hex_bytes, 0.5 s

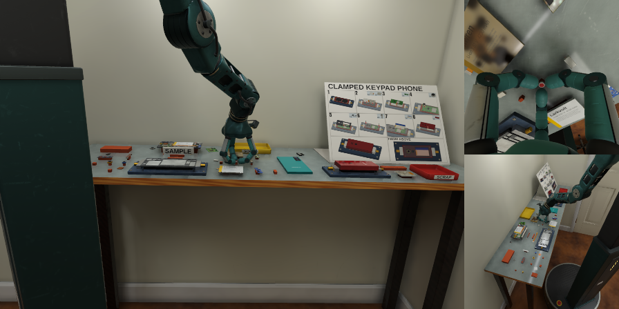R 21 292 915, 1 100 0, 28 0 -96, 14, tips 0 -15 136, 13 8 136, -13 8 136. Base. Camera 296, 1 28 96, 100 -3 0

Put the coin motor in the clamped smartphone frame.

7FE806800800800800FFF80082F7E97C87DD7DF8397DC7DF800800800
